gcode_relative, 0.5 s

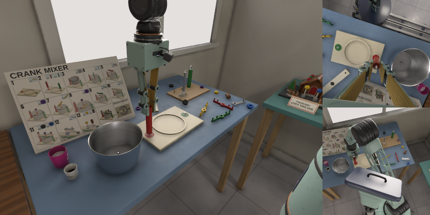R 534 402 146, 0 1 -100, -46 89 1, 23. Base. Camera -10 607 488, 78 -37 -51, -41 -91 3

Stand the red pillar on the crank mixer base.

G91 G1 X-3.0 Y-2.4 Z0.6 A0.0 B0.0 C0.0 S13.3
